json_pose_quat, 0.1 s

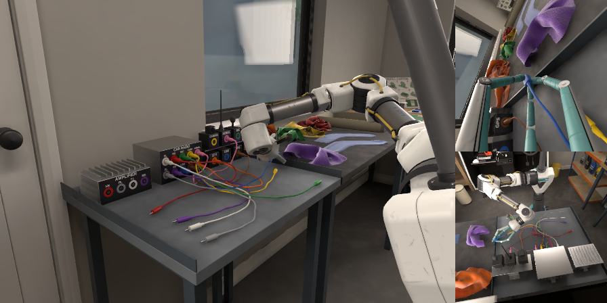R 699 -444 33, 31 -86 -41, -14 39 -91, 8, tips 0 -22 199, 5 2 199, -5 2 199. Base. Camera 88 523 357, 64 -72 -26, -75 -66 0
{"arm": {"position": [0.699, -0.444, 0.033], "rotation": [0.092, -0.147, 0.827, -0.534], "gripper": 0.008, "thumb": [0.000, -0.022, 0.199], "index": [0.005, 0.002, 0.199], "middle": [-0.005, 0.002, 0.199]}, "base": [0.000, 0.000, 0.000]}

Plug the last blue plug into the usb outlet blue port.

{"arm": {"position": [0.701, -0.441, 0.046], "rotation": [0.135, -0.210, 0.811, -0.528], "gripper": 0.000, "thumb": [0.000, -0.020, 0.198], "index": [-0.001, 0.000, 0.197], "middle": [0.000, -0.001, 0.197]}}
